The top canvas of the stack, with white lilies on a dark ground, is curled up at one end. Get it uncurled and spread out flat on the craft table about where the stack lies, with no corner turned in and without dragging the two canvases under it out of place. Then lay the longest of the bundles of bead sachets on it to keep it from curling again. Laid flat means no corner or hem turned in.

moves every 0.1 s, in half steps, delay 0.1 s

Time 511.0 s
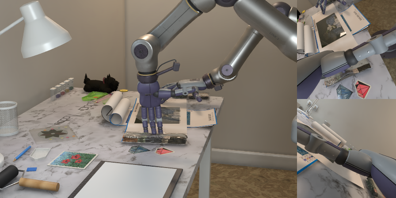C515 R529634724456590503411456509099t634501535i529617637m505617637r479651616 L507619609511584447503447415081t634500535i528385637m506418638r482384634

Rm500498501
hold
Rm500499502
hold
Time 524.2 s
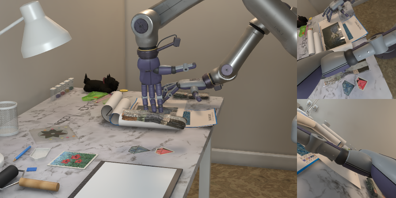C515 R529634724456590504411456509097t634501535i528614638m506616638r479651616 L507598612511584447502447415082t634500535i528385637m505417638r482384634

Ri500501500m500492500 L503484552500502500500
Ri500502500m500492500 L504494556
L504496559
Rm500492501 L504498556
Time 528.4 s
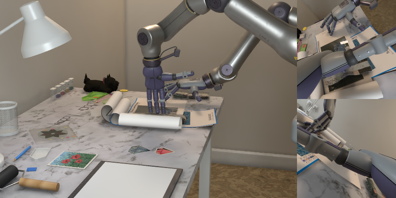C515 R529634724456590503411456509098t634501535i528615637m505616638r479651616 L510618663509584447499447415081t634500535i528385637m505418638r482384634

Rm500498499
Ri500498501m500498501
Ri500496502
Ri499495502
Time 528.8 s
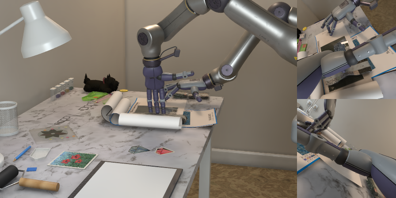C515 R529634724456590503411456509100t634501535i529617637m505618636r479651616 L510618663509584447499447415081t634500535i528385637m506418638r482384634

Ri499493502
Ri499492502m500496502
Ri499491503m500495503
Ri499493502m500494503
Rm500494503
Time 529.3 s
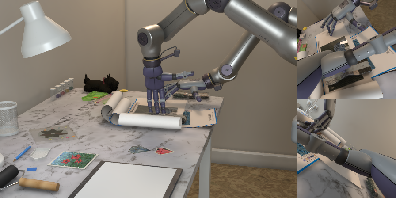C515 R529634724456590503411456509098t634501535i528614637m506616638r479651616 L510618663509584447499447415081t634500535i528385637m505418638r482384634

Ri499494502m500494502
Ri500499501m500495501
Ri500501500m500495500
Rm500498499
Ri500501500m500499498
Rm500499498
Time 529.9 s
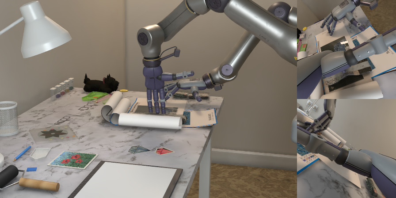C515 R529634724456590503411456509098t634501535i528615637m506617638r479651616 L510618663509584447499447415081t634500535i528385637m506418638r482384634

Rm500497499
Ri500498501m500497501
Ri500496502m500498502
Ri499494502
Ri499493502
Ri499492503m500497502
Rm500495502
Ri499491503m500494502
Ri499491503
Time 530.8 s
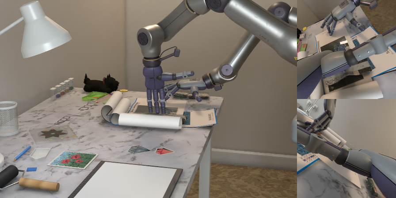C515 R529634724456590503411456509097t634501535i528614638m506616638r479651616 L510618663509584447499447415081t634500535i528385637m505418638r482384634

Ri499492502m500494501
Ri499495502m500495500
Ri500497501m500496500
Ri500499501m500497499
Ri500501500m500498499
Ri500501500
Ri500501500m500499501
hold
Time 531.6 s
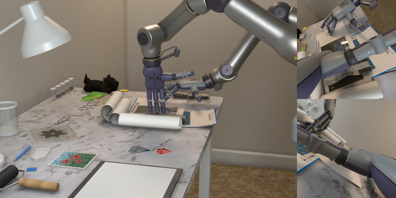C515 R529634724456590503411456509099t634501535i528616637m506617636r479651616 L510618663509584447499447415081t634500535i528385637m506418638r482384634

Ri500498501
Ri500496501m500496502
Ri499495502m500494503
Ri499494502m500493503
Ri500497501m500492503
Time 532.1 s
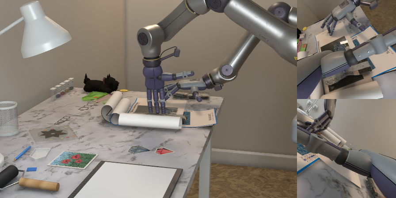C515 R529634724456590503411456509099t634501535i528616637m505617638r479651616 L510618663509584447499447415081t634500535i528385637m506418638r482384634

Ri500499500m500492501
hold
Rm500493500
Rm500494500
Ri500501500m500494499
hold
Ri500499500m500493500
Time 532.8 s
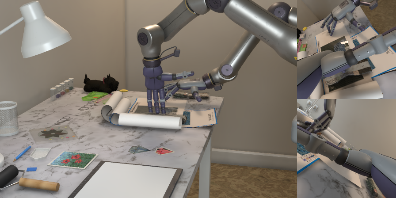C515 R529634724456590503411456509099t634501535i529616637m505617637r479651616 L510618663509584447499447415081t634500535i528385637m506418638r482384634

Rm500492502
Ri500497501
Ri499494502m500492503
Rm500493504
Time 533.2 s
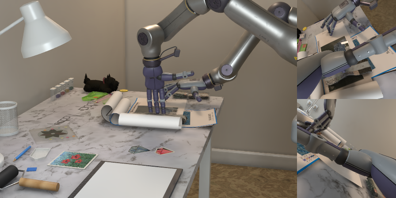C515 R529634724456590503411456509098t634501535i528615637m506616637r479651616 L510618663509584447499447415081t634500535i528385637m505418638r482384634

hold
Ri500499501
Ri500501500m500495501
Rm500496500
Rm500498499
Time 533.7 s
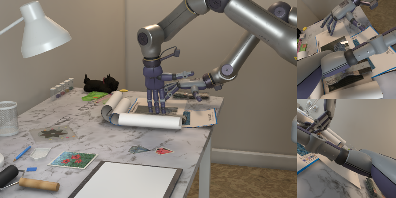C515 R529634724455589504411455509097t634501535i528614638m505616639r479651616 L510618663509584447499447415081t634500535i528385637m505418638r482384634

Rm500500498
Rm500500498
Rm500498498
Ri500498501m500497500
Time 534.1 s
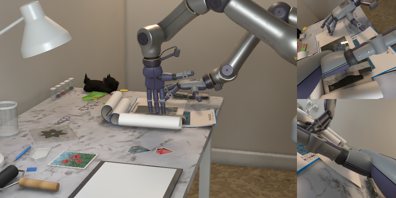C515 R529634724456590503411456509100t634501535i529616637m506618636r479651616 L510618663509584447499447415081t634500535i528385637m506418638r482384634

Ri500496501m500498501
Ri499495502m500498502
Ri499493502
Ri499492503
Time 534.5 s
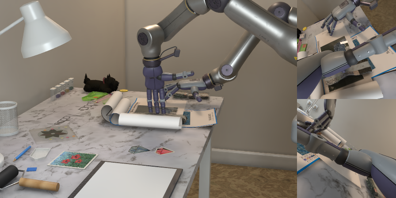C515 R529634724456590503411456509099t634501535i528616637m505617637r479651616 L510618663509584447499447415081t634500535i528385637m506418638r482384634

Ri499491503m500497502
Rm500496502
Ri499490503m500495503
hold
Ri499493502
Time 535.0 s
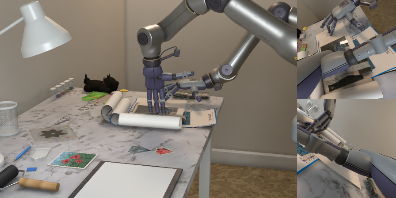C515 R529633724455589504411455509096t634501535i528613638m506615639r479651616 L510618663509584447499447415081t634500535i528385637m506418638r482384634

Ri500495501m500497500
Ri500498501m500498499
Ri500499500m500500498
Rm500499498
Ri500497501
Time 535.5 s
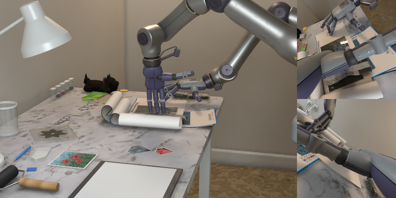C515 R529634724456590503411456509099t634501535i528615637m505617636r479651616 L510618663509584447499447415081t634500535i528385637m506418638r482384634

Ri500496501m500498500
Rm500499502 L499502498503500500500
Ri499495502 L499504493517502499500
Ri499493502 L501506489530502499500
Rm500497501 L500508487533502499500
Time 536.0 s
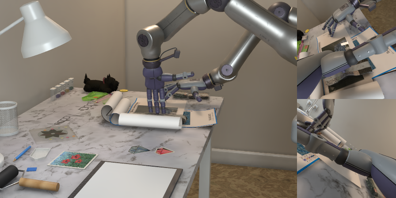C515 R529634724456590503411456509099t634501535i528616637m506617637r479651616 L510619662509590457498457410081t634500535i528385637m505419638r482384634

Ri499491503m500496501 L498510488534502498500
Ri499493502m500495501 L498512488534502498500
Rm500494502 L498510488534500498500
Ri499491503 L500512490533500496500
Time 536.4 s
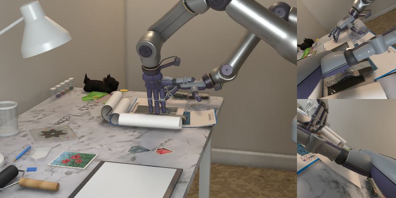C515 R529634724456590503411456509098t634501535i528614637m505616638r479651616 L510621660509598481497481402081t634500535i528385637m505419637r482384634

Rm500494502 L500512490534502498500
Ri499493502m500494501 L501512492534504498500
Ri500495501m500495500 L500512490536502496500
Ri500498501m500496499 L499514493535502495500
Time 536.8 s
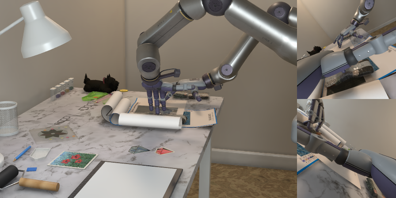C515 R529634724456590503411455509096t634501535i528613638m505615638r479651616 L510623659510599507496507400081t634500535i528385637m505419637r482384634

Ri500499500m500498499 L499514493535502495500
Ri500501500m500499499 L501514494533502496500
Ri500502500m500499500 L501512494529502497500
Rm500499501 L500502497517502499500
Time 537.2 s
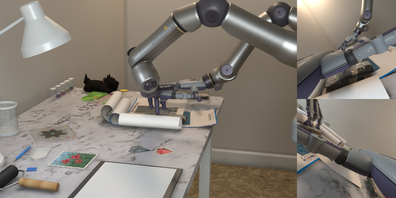C515 R529634724456590503411456509099t634501535i528616637m506617637r479651616 L510625659512595531495531405081t634500535i528385637m506418638r482384634

Rm500499501 L500492500
Rm500497502 L501486502
Ri500497501m500495503 L501484502
Ri500495502m500493504 L500490500
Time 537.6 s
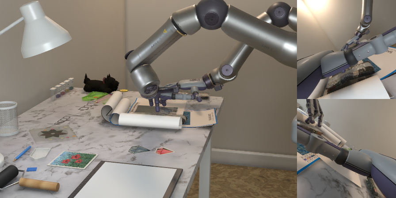C515 R529634724456590503411456509100t634501535i529617637m505618637r479651616 L510622659512594533494534406082t634500535i528385637m506418638r482384634

Ri500497501m500491503
Ri500499501m500490502
Rm500490500
Rm500492500 Lm500489500
Rm500494499 Lm500484502
Lm500484502
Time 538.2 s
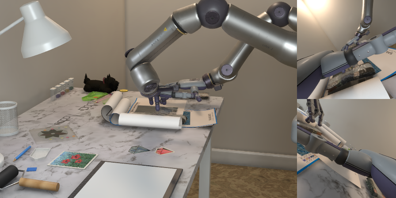C515 R529634724456590504411456509098t634501535i528615637m506616638r479651616 L510622659512594533494534406084t634500535i528385637m505412638r482384634

Lm500484500
Rm500492501 Lm500484499
Ri500498501 Lm500484499
Ri500497501m500491502 Lm500484498
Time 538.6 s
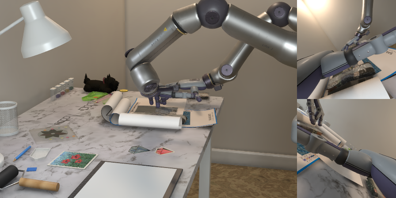C515 R529634724456590503411456509099t634501535i528616637m506617637r479651616 L510622659512594533494534406095t634500535i528385637m505391639r482384634

Rm500490503 Lm500484497
Ri500496501 Lm500487497
Lm500490498
Ri500499500m500491502 Lm500494499
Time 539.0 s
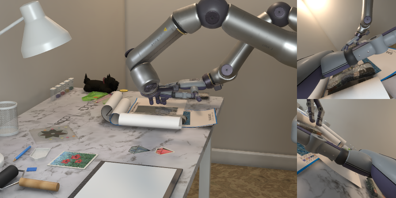C515 R529634724456590503411456509097t634501535i528614637m505615638r479651616 L510622659512594533494534406104t634500535i528385637m506373636r482384634

Rm500492502
Rm500492501
Ri500498501m500493501 L500500503499500498500
Rm500493500 L496498514492502499500
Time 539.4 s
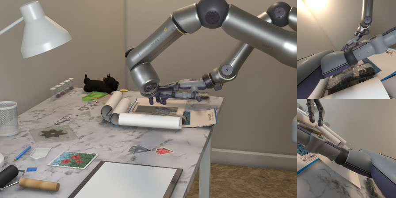C515 R529634724456590504411456509098t634501535i528615637m505616638r479651616 L510621659512594532494533406106t634500535i528385637m505369635r482384634

Ri500499501m500494500 L495500522483504501500
Ri500501500m500494499 L498504523478504502500
L498510520480506504500
L496516514483506504500
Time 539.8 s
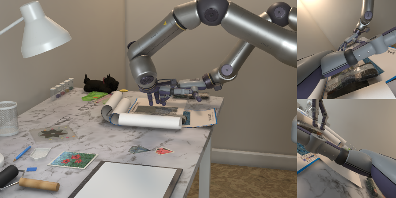C515 R529634724456590503411456509098t634501535i528616637m505616637r479651616 L509623663512597519491520402106t634500535i528385637m506369635r482384634

Rm500493502 L495520507486504501500
Ri500498501m500492503 L497522500493502501500
Ri500497501m500493504 L499522496
Ri500496502 L498520491
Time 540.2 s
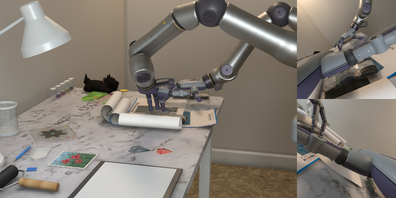C515 R529634724456590503411456509098t634501535i528615637m506616638r479651616 L508627663512599512489514402106t634500535i528385637m505369635r482384634

Ri500498501m500493503 L497514487
Ri500499500m500493502 L496508483
Ri500501500m500494501 L496502480
Rm500495499 L496500473
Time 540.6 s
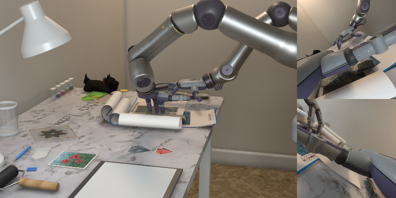C515 R529634724455589504411455509097t634501535i528614637m505615639r479651616 L508629660512599512489514402106t634500535i528385637m506369635r482384634

Rm500497499 L495500468
Rm500498498 L495500465
Rm500497499 L496500467
Ri500498501m500496500 L496500467
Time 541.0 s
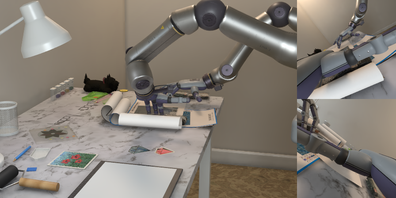C515 R529634724456590503411456509099t634501535i529616637m506617636r479651616 L507629653512599513488514402106t634500535i528385637m505369635r482384634

Ri500497501m500497501 L495500468500498500500
Ri500495502m500498502 L493500467
Ri499494502 L495500468
Ri499493502m500497502 L493500467
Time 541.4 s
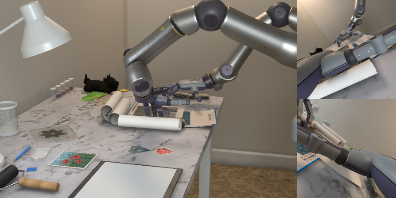C515 R529634724456590503411456509099t634501535i528616637m506617637r479651616 L506629645511599513489514402106t634500535i528385637m505369635r482383634

Ri499492503m500496503 L495500468
Ri499491503m500495503 L496500467
Rm500494503 L495500468500498500500
Ri500497501m500494501 L493500467
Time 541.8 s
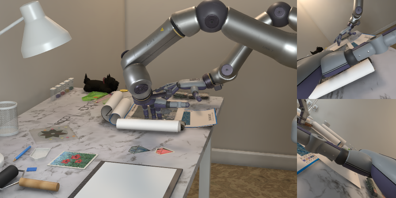C515 R529633724455589504411455509097t634501535i528613638m506615639r479651616 L505629638511599513490514401106t634500535i528385637m506369635r482383634

Ri500501500m500495499 L496500473
Rm500499498 L497500484
Ri500501500m500500498
Rm500498498 L500500500
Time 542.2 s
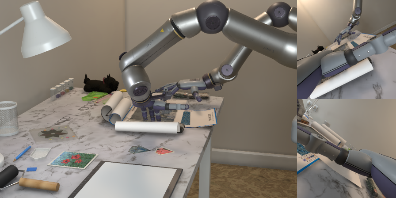C515 R529634724456590503411456509099t634501535i529616637m506618637r479651616 L504629634511599513490514401106t634500535i528385637m506369635r482383634

Rm500497500
Ri500497501m500498501
Ri500496502m500498502
Ri499494502
Ri499493502
Ri499492503m500497502
Ri499491503m500496502
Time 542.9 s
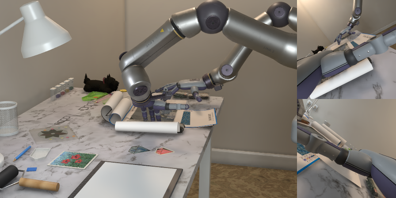C515 R529634724456590503411456509099t634501535i528616637m506617637r479651616 L504629634511599513490514401106t634500535i528385637m505369635r482383634

Rm500495503
Ri499490503m500494502
Ri499492502
Ri500496501m500496500
Ri500499501m500497499
